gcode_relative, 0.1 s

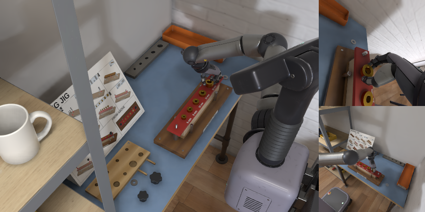R 368 -475 113, 1 0 -100, -70 -71 0, 30, tips 13 18 104, 20 61 106, 6 60 105, -8 35 49. Base. Camera 65 543 1113, 31 -59 -74, -88 -47 0

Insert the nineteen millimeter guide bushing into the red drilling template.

G91 G1 X-0.6 Y0.3 Z0.0 A0.0 B0.0 C0.0 S14.9
